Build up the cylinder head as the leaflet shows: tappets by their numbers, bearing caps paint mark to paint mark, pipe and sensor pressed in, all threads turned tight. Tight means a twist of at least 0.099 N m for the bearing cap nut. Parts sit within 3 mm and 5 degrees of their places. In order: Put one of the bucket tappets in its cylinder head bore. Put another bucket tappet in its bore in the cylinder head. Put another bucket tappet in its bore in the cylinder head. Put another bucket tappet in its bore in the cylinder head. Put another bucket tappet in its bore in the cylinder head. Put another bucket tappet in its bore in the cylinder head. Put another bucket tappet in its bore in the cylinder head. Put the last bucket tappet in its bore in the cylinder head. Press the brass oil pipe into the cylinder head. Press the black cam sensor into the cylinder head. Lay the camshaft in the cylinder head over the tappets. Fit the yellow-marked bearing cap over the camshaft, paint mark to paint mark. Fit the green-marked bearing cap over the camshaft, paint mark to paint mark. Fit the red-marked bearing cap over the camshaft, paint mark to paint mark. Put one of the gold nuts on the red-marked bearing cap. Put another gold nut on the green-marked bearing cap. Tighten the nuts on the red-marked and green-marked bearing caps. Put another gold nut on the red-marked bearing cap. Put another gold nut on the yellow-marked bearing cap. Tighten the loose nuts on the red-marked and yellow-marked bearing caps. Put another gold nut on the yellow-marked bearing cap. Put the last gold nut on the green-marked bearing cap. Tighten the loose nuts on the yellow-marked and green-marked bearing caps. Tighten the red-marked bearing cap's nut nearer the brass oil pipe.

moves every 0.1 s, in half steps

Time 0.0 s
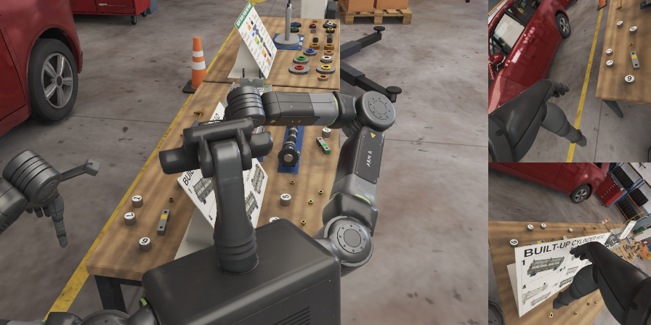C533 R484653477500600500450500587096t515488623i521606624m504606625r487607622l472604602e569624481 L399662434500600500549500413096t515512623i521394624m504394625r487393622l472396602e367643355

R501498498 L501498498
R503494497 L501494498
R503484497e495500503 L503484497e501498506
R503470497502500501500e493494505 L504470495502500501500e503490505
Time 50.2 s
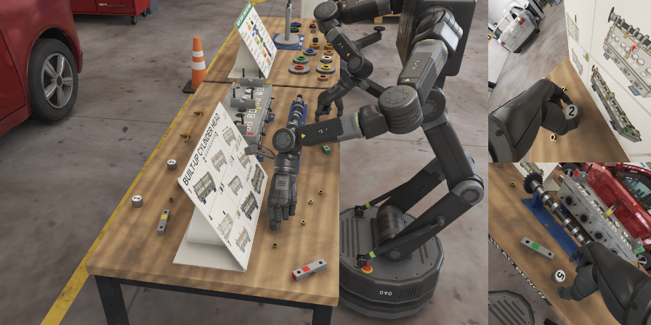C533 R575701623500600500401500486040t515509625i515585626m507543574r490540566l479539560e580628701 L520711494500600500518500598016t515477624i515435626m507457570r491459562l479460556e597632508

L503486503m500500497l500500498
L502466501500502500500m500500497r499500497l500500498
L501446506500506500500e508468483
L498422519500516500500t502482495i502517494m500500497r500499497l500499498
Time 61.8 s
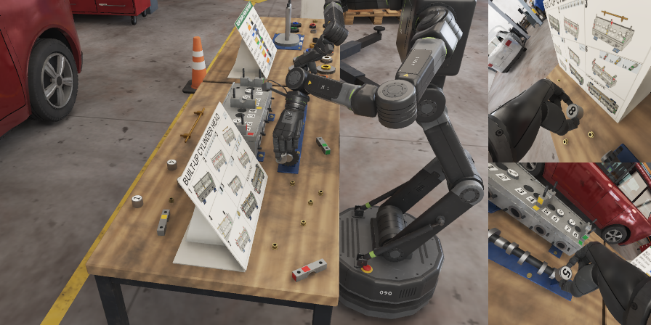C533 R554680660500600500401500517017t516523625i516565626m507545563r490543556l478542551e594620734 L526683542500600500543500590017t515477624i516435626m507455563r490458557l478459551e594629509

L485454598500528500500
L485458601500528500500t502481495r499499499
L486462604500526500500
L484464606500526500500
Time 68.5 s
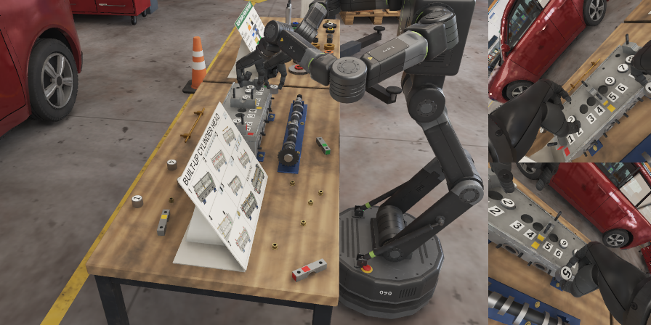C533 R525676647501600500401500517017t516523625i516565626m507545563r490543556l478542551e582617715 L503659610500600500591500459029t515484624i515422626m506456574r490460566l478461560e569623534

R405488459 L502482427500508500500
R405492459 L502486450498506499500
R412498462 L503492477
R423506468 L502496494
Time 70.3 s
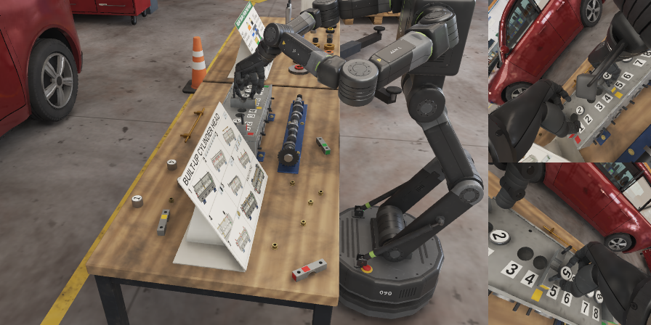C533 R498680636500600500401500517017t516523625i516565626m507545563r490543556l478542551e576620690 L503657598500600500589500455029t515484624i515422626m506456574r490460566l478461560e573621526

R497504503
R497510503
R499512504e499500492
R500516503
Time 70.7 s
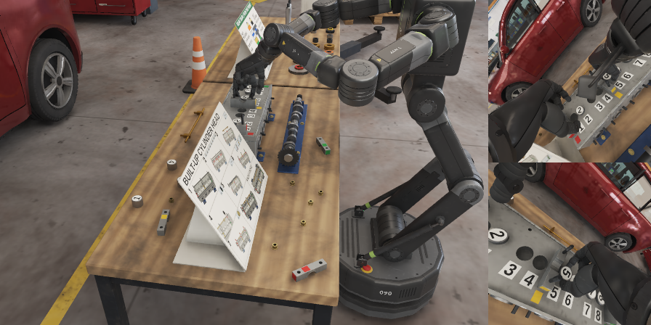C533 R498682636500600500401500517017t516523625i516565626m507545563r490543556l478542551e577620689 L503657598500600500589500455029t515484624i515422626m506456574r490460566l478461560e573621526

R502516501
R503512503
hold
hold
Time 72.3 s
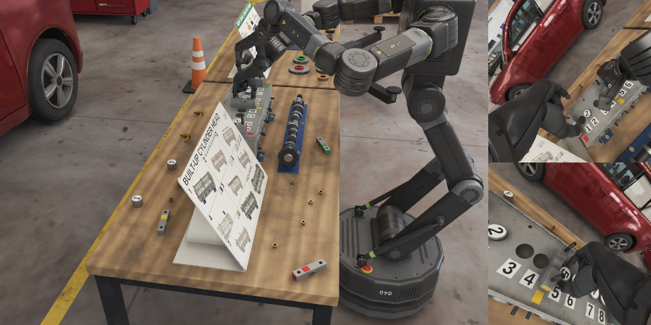C533 R498684636500600500401500517023t516519625i516569626m507545563r490543556l478542551e577621689 L503640598500600500589500455040t515491624i515416626m506456574r490460566l478461560e571615528

R502450501i500511499m500498507r500499503
R502424501t499497499i499507499m500498507r500498506l501498506 L504496501
R503406500t499501500m499500506r500499504l500499503
R503396503i499500500m499500505l500500503e492444507
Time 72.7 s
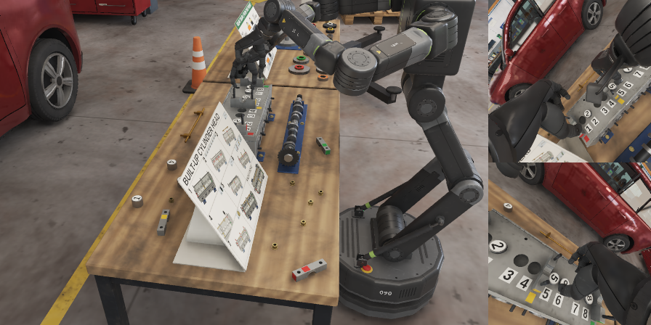C533 R497670636500600500401500517031t515515624i515578625m507543571r490541562l478540556e576615691 L503639598500600500589500455040t515491624i515416626m506456574r490460566l478461560e571614528

R503394503t500501500r500500502l500500502e495440503 Le498492499
R503394503m500500502r500500502
R503392500r500500502
R502396501r500500502l501500501
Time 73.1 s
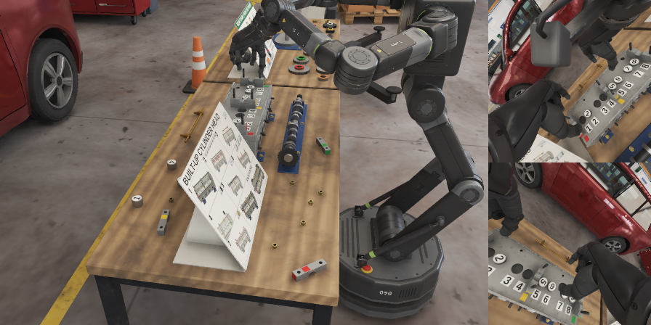C533 R497648636500600500401500517030t515516625i515578625m506543574r490541564l478540558e575603692 L503639598500600500589500455040t515491624i515416626m506456574r490460566l478461560e571613528

R504402501
R503424503
R503448503r500500501l500499501e503468493
R503474503
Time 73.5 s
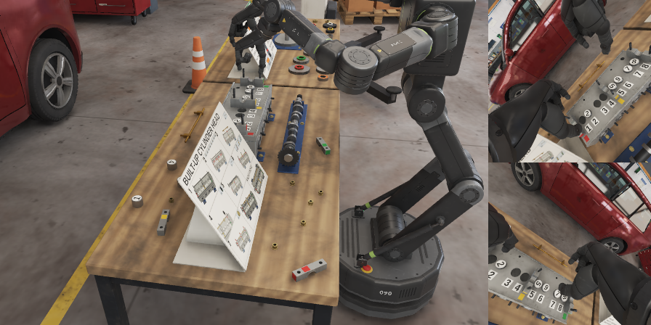C533 R497632636500600500401500517030t515516624i515578625m506543574r490541565l479540559e575594691 L503639598500600500589500455040t515491624i515416626m506456574r490460566l478461560e571613528

hold
hold
hold
hold
R503496503 B499502499
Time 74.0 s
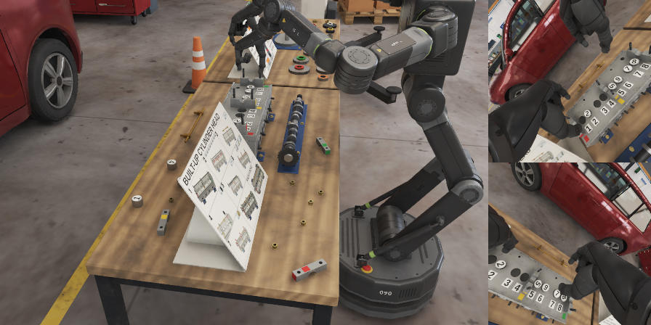C533 R497631636500600500401500517030t515516624i515578625m506543574r490541566l479539560e576593691 L503640598500600500589500455040t515491624i515416626m506456574r490460566l478461560e571613528

B498504498
B496507496
B494511495
B493515493
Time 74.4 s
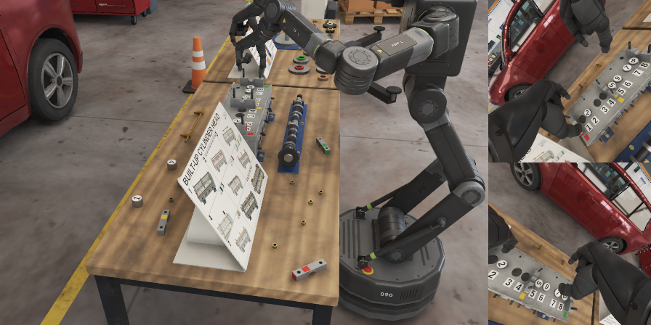C533 R498631635500600500402500518030t515516624i515578625m506543574r490541566l479539560e577593688 L504639597500600500589500454040t515491624i515416626m506456574r490460566l478461560e571613525

B491517492
B490520491
B488523489
B487526487
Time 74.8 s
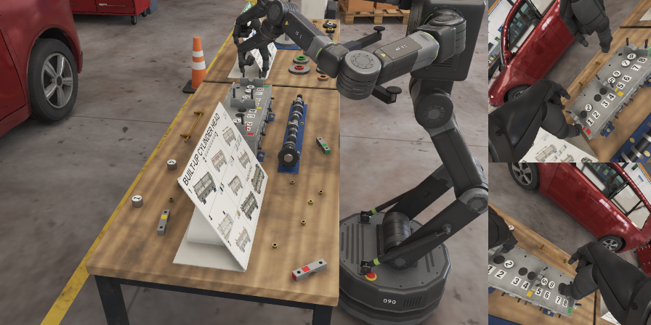C533 R502631630500600500402500521030t515516624i515578625m506543574r490541566l479539560e582593681 L506639591500600500587500451040t515491624i515416626m506456574r490460566l478461560e571613518

B485529486
B484532485
B482535483
B481537482
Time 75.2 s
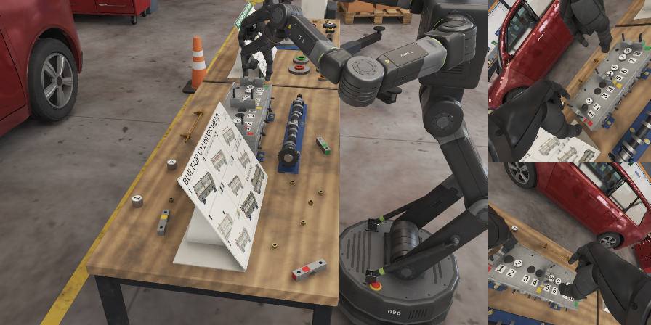C533 R506631622500600500403500525030t515516624i515578625m506543574r490541566l479539560e589593669 L509639584500600500585500447040t515491624i515416626m506456574r490460566l478461560e570613507

B480540481
B479543480
L502498501 B478545478
B477546478
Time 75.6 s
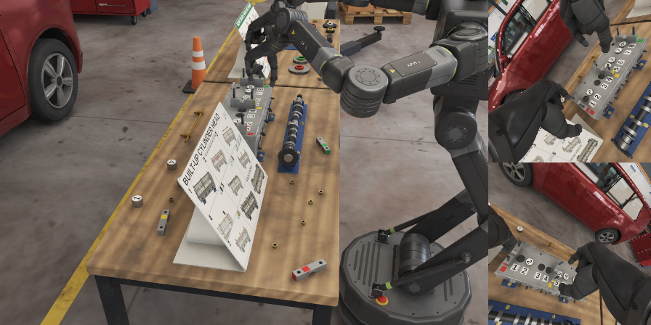C533 R512631611500600500405500531030t515516624i515578625m506543574r490541566l479539560e597593653 L512639572500600500582500442040t515491624i515416626m506456574r490460566l478461560e569613492

R503498500 B475549477
B474551476
B474553474
B473555474
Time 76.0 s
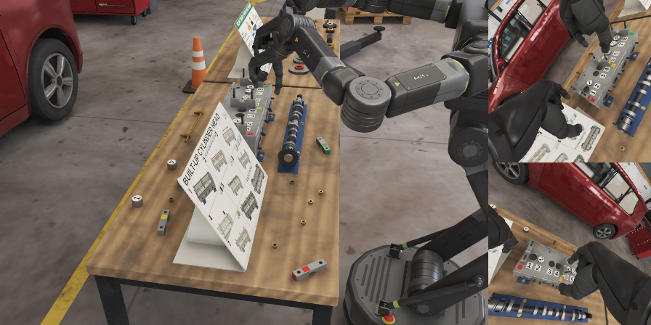C533 R517631599500600500407500537030t515516624i515578625m506543574r490541566l479539560e606593633 L515639561500600500578500437040t515491624i515416626m506456574r490460566l478461560e566613475

B472557473
B471558472
B471560471
B470562471
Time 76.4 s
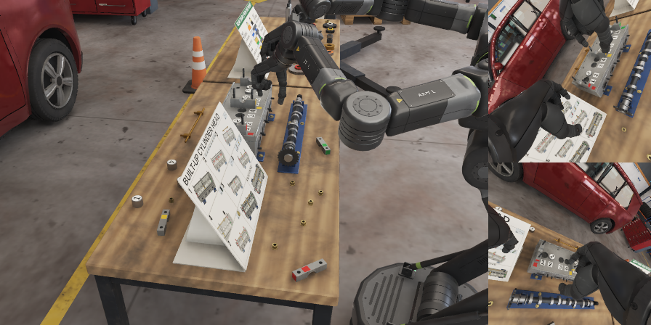C533 R524631581500600500411500546030t515516624i515578625m506543574r490541566l479539560e614593609 L517639543500600500571500430040t515491624i515416626m506456574r490460566l478461560e561613455

B470561471
B469563470
B469563470
B468564469
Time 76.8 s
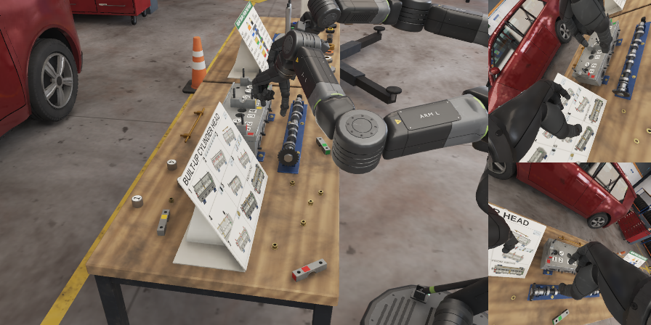C533 R528631563500600500416500554030t515516624i515578625m506543574r490541566l479539560e621593583 L518639526500600500565500424040t515491624i515416626m506456574r490460566l478461560e553613435

B468565469
B469565469
B469565469
B468565469
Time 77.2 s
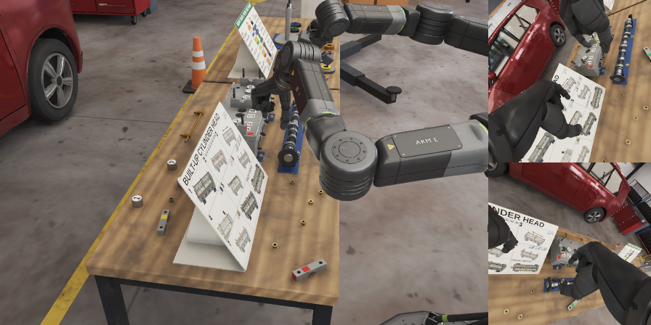C533 R531631544500600500421500562030t515516624i515578625m506543574r490541566l479539560e625593555 L517639508500600500557500418040t515491624i515416626m506456574r490460566l478461560e544613414

B468565469
B468564470
B468564469
B469564469
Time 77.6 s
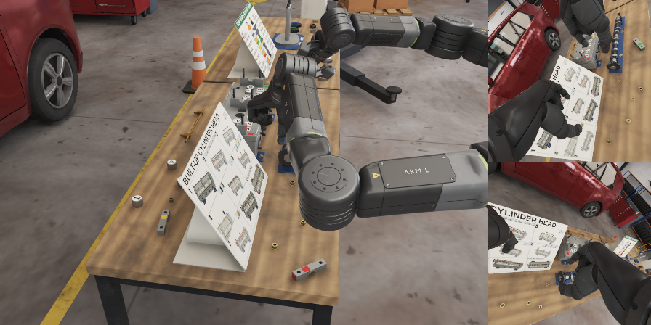C533 R532631528500600500427500568030t515516624i515578625m506543574r490541566l479539560e627593527 L516639493500600500550500413040t515491624i515416626m506456574r490460566l478461560e532613394

B470563470
B470562471
B470561471
B471558472
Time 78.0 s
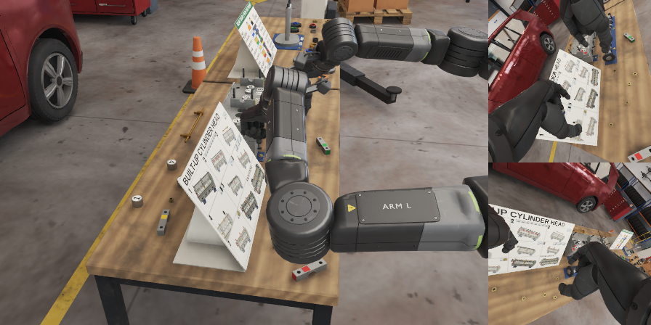C533 R531631510500600500433500574030t515516624i515578625m506543574r490541566l479539560e626593501 L512640476500600500542500409040t515491624i515416626m506456574r490460566l478461560e520613377

B471558472
B472557473
B473555474
B474553475
